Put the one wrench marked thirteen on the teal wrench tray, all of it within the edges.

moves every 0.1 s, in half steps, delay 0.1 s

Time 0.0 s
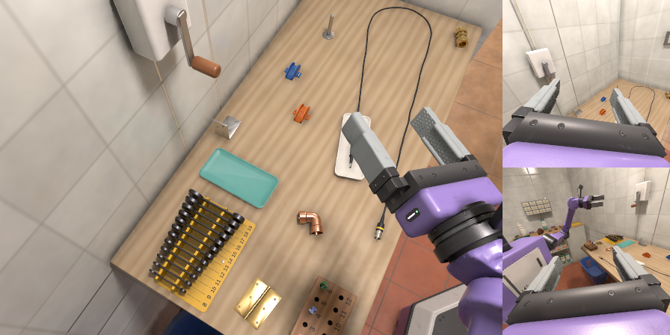C563 R663608356417507444444498583094e771601330 L537587312467507594590533529094e552646205

hold
L490506499499498499500
L476518496497494494500
L455538493493486487500
L433556489491480480500
L416570487487474476500
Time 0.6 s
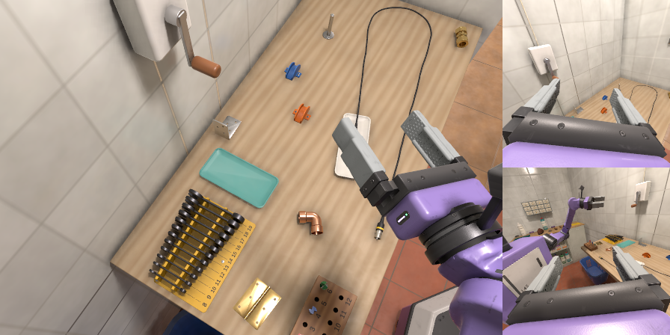C563 R663608356417507444444498583094e771601330 L532591311463511592590530533094e552647204

L403578486485472472500
L399584484484470471500
L398584483484470471500
L399584482482470472500
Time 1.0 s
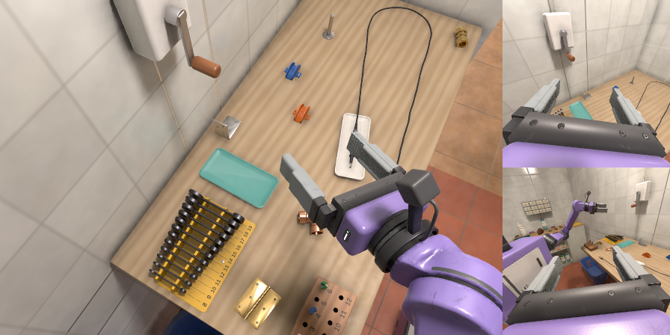C563 R663608356417507444444498583094e771601330 L515605309451526583587519545094e553648203

L399584482482468472500
L400586483484468471500
L402584482484468471466
L402584482484470471500
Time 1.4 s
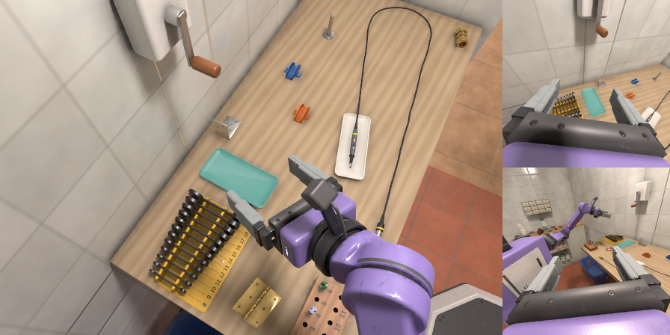C563 R663608356417507444444498583094e771601330 L497620306443544570580509560094e552645204

L402584482482470472460
L402584482482468472470
L405586481484468474466
L406590483485470472500
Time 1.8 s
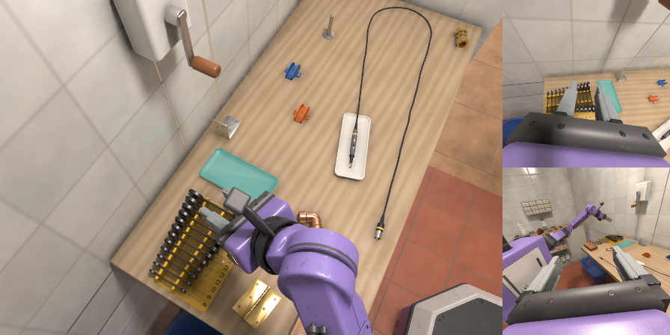C563 R663608356417507444444498583094e771601330 L479635302441561553568503573017e548640210

L409594483485472475493
L419600487487474476500
L432602491490478482500
L450594497493486487500
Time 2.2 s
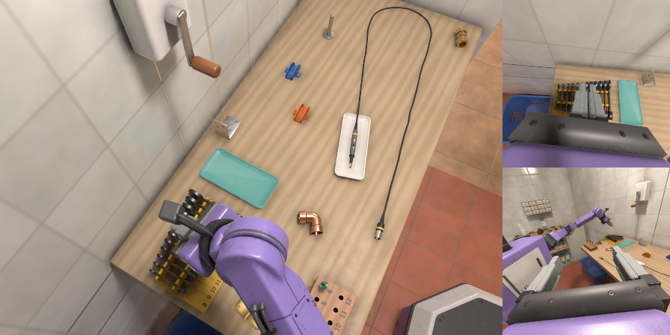C563 R663608356417507444444498583094e771601330 L463653300444574537555500583006e545634218

L467576500497492494500
L484550502
L496524502500498500500
hold
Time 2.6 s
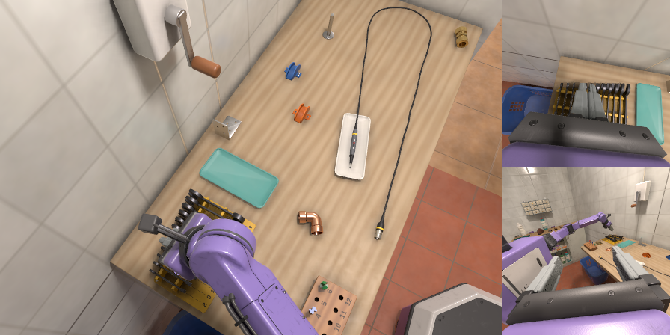C563 R663608356417507444444498583094e771601330 L458666299445577532551500586006e545633221

L501500501
hold
L500500500
L504506504
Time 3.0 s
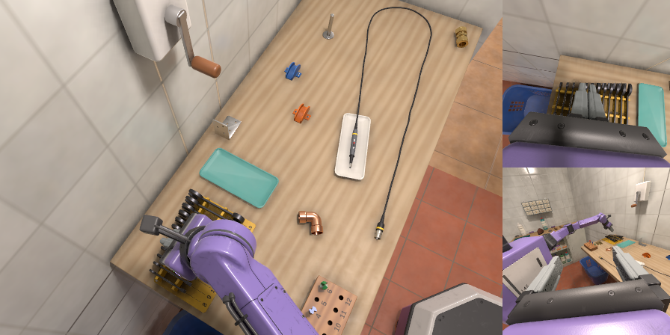C563 R663608356418507444444498583094e771601330 L458666300445577532551500586006e545633221

L513518510
L520532516500498500500
L525546518
L520550514
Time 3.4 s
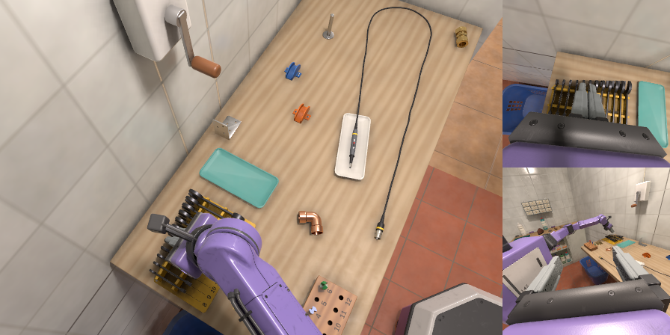C563 R663608356418507444444498583094e771601330 L461671302445577532550500587006e545634220

L512544508
L503530503
hold
hold
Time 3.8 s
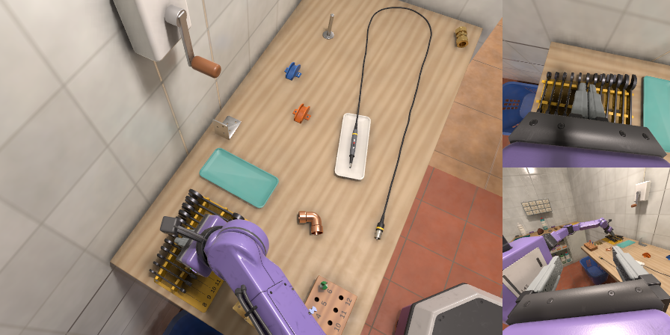C563 R663608356418507444444498583094e771601330 L462677303445577531550500587006e545635220

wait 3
L501502501
L503504500
L503508500
L501510499
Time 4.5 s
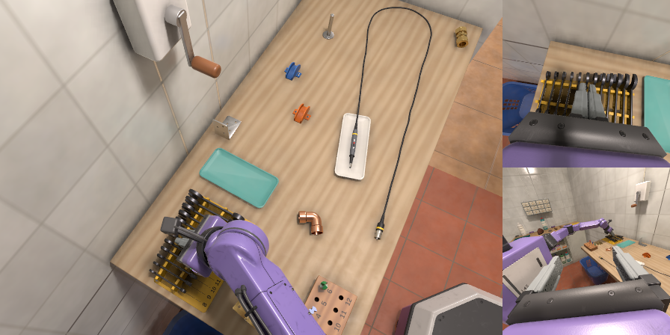C563 R663608356418507444444498583094e771601330 L462678303445577532550500587006e545635220

L500512500
L500514500
L500514500
L500514500
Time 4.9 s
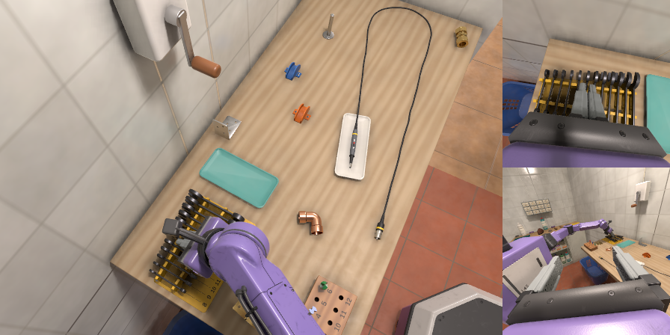C563 R663608356418507444444498583094e771601330 L462680303445577532550500587006e545635220

hold
L500504500
hold
hold
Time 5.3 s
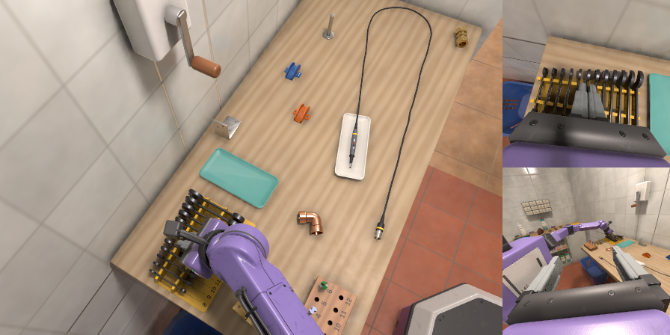C563 R663608356418507444444498583094e771601330 L462682303445577532550500587006e545635220

L500500500500500500495
hold
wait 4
L500490500
L500476500
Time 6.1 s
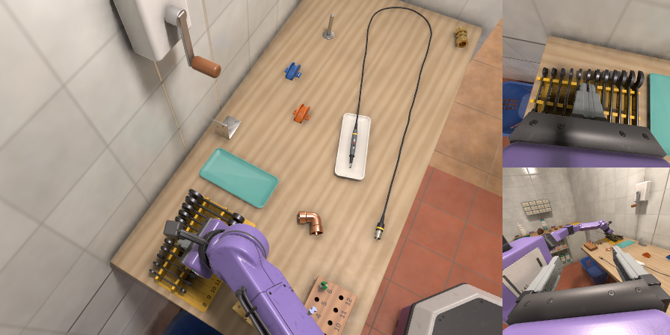C563 R663608356418507444444498583094e771601330 L462682303445577531550500587003e545635220

L501452501
L503428503499500501500
L513422521495502506500
L531436549486504512500
